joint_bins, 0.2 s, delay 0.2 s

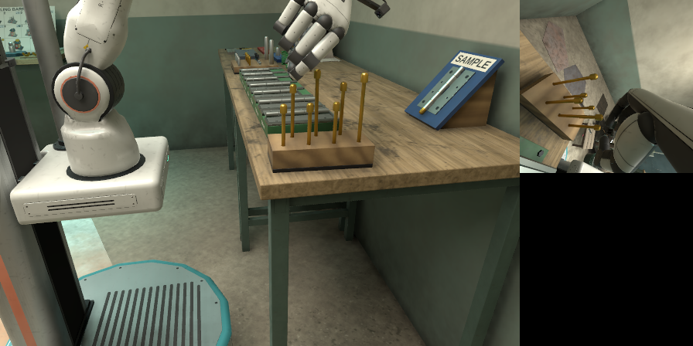R joints 4 19 88 -92 143 25, 451 -144 982, -61 10 -79, -17 -99 0, 12, tips 24 43 155, 25 90 156, 9 62 106, -14 57 94, -30 55 85. Torso joints 364. Base. Camera 292 -826 1118, 13 89 -43, 99 -16 -2

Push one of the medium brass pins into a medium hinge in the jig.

128 128 129 130 125 130 22 128 128 128 128 128 128 128 128 128 128 128 128 128 128 128 128 128 128 128
